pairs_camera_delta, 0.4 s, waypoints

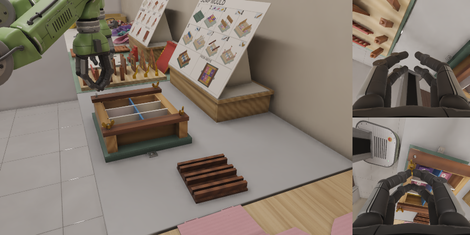R -229 -94 791, 1 90 44, 78 -28 55, 0, tips 18 -4 146, 18 8 145, -18 5 145, -18 -5 145. L -276 -211 1020, 0 89 46, 77 29 -56, 12, tips 18 14 147, 18 -14 147, -18 -14 147, -18 14 147. Base. Camera 407, -1 -89 -45

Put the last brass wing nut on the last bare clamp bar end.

R: position x=-6 y=-6 z=+11 rotation rx=+0.6 ry=+3.9 rz=+2.2 thumb thumb_x=+0 thumb_y=+20 thumb_z=-12 index index_x=+0 index_y=-29 index_z=-18 middle middle_x=+0 middle_y=-28 middle_z=-18 ring ring_x=+0 ring_y=+28 ring_z=-18 | L: position x=+0 y=+0 z=+0 grip=+1 thumb thumb_x=+0 thumb_y=+0 thumb_z=+0 index index_x=+0 index_y=+0 index_z=+0 middle middle_x=+0 middle_y=+0 middle_z=+0 ring ring_x=+0 ring_y=+0 ring_z=+0 | base forward=+0 left=+0 turn_left=+0.0
